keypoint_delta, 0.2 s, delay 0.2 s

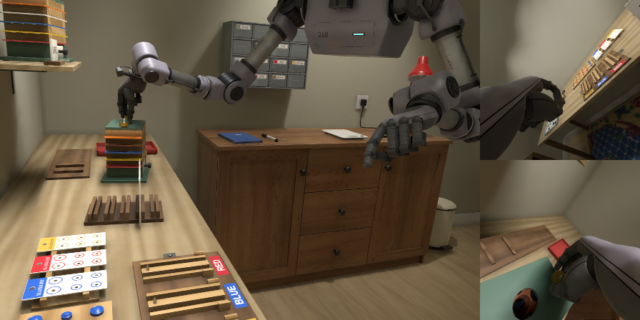R -375 202 1289, -1 100 0, -65 0 76, 25, tips 15 27 124, 22 67 126, 5 66 125, -11 40 66, -27 38 59. L 286 176 641, -10 85 -51, 82 36 44, 0, tips 32 -78 94, 26 -110 121, 5 -40 64, -11 -38 59, -27 -36 54. Base. Camera 396, 1 26 97, 100 -5 0

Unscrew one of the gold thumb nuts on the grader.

R501502500494499521510500479t501518496i500491498m500490497r500500495l500500497 L501500500499501501499501501t500500500i500501500m500500501r500500500l500500500 B500500500
